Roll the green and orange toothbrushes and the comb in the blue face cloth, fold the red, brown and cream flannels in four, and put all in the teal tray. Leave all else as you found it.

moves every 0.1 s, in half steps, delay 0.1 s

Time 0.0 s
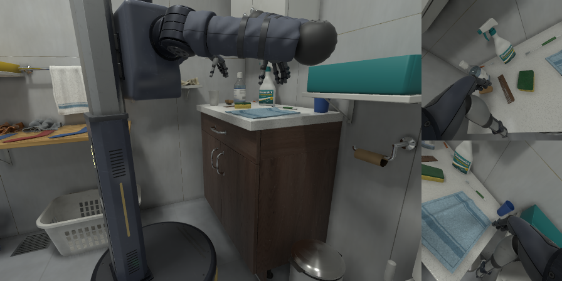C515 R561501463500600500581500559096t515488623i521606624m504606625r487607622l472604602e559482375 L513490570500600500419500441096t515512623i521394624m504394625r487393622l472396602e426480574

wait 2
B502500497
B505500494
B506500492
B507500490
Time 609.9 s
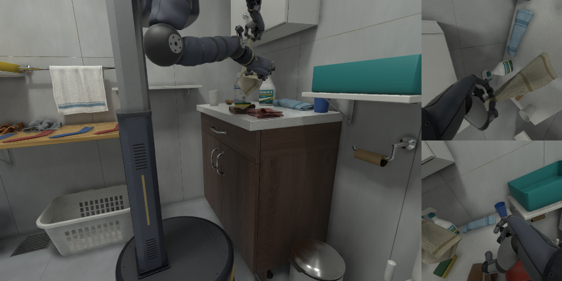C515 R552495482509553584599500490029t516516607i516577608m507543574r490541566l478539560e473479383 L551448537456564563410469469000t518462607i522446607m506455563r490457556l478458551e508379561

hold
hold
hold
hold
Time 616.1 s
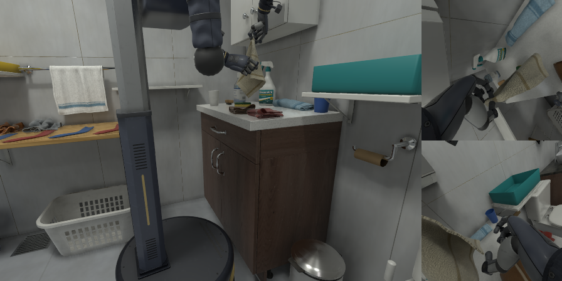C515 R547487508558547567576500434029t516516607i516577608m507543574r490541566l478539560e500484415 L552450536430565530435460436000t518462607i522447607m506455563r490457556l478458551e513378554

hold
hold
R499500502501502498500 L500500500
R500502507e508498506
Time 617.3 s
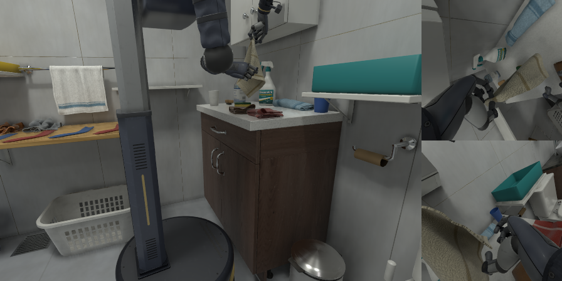C515 R550492516564533570574500433029t516516607i516577608m507543574r490541566l478539560e508482422 L552450536430565530435460436000t518462607i522447607m506455563r490457556l478458551e513378554

R519510514507502493500e530490517
R523508512506502495500e536488516
R522506511505500496500e532488513
R519506508505500496500e523492509
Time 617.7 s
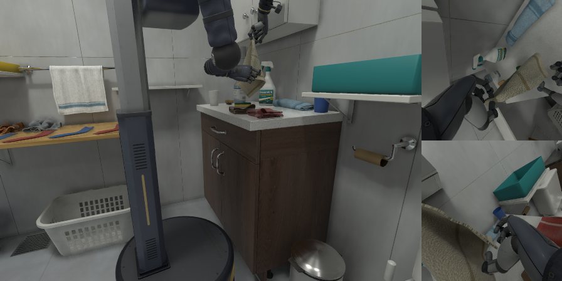C515 R555493519566527570573500432029t516516607i516577608m507543574r490541566l478539560e515480425 L552450536430565530435460436000t518462607i522447607m506455563r490457556l478458551e513378554

R514504505e507498507
R508502503501500498500e495502504
hold
R500500500
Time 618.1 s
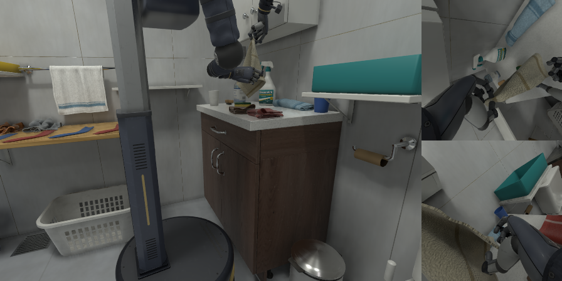C515 R557494520566524571573500432029t516516607i516577608m507543574r490541566l478539560e515480426 L552450536430565530435460436000t518462607i522447607m506455563r490457556l478458551e513379554

hold
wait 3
Rt500502499i500499499
Rt500505499i500496499m500500499r500500499l501500499
Rt500502500i500499500m499500500r500499500l501500500
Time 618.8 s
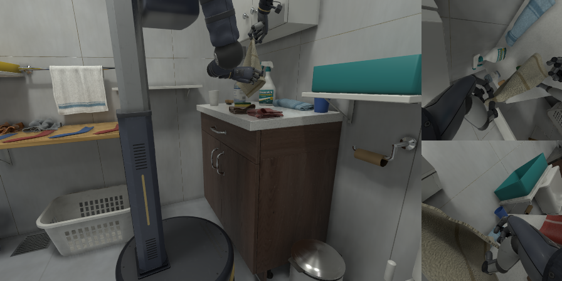C515 R557494520566524571573500432025t516519606i516575607m507544574r490541566l479539560e515480426 L552450536430565530435460436000t518462607i522447607m506455563r490457556l478458551e513378554

Rt500504499i500496499m500500499r500500499l500500499
Rt500501500i500498500m500500501r500500501l500501500
Ri500497500m500500499r501500500
Rt501504499i501495499m500500497r500500498l500501498
Rt500499500i500499500m499500500r500499500l500499500
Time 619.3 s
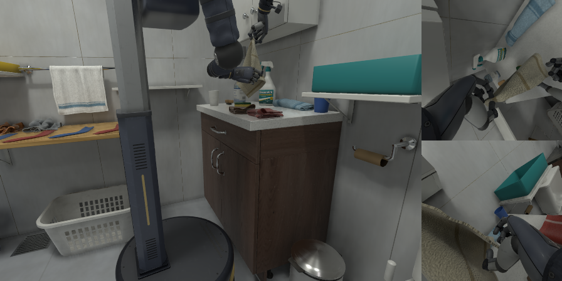C515 R557494520566524571573500432022t516521606i517572607m506544574r490540566l479540559e515480426 L552450536430565530435460436000t518462607i522447607m506455563r490457556l478458551e513378554

Rt501503500i501496500m500500499r500500499l500500499
Rt501500501i500501501m500500502r500500501l500499501
Rt500503500i500497500m501500500r500501500l501500500
Rt500502500i500500501m500500502r500500501l501500501
Ri500497500m500500501
Rt501505498i501494498m500500498r500500498l500500498
